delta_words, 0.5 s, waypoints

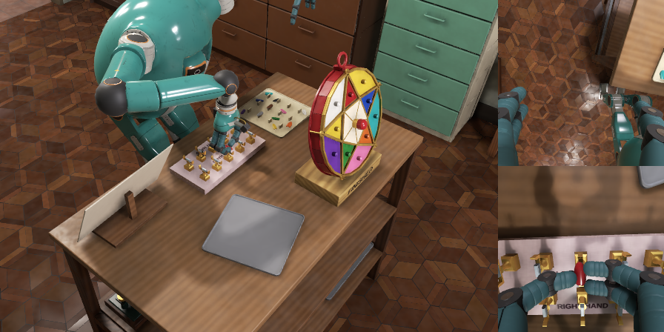R -45 1026 1169, 2 100 0, -61 1 -79, 7, tips 0 -13 130, 12 11 130, -12 11 130. L 210 879 1766, 1 100 -1, -50 0 -87, 126, tips 0 75 145, 12 -74 147, -12 -74 147. Base. Camera 1090, 1 68 73, 100 -2 0

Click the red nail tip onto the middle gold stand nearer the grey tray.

R down 7 close 7t500511494i500492496m500492496 L right 0 tipaway 0 B500500500
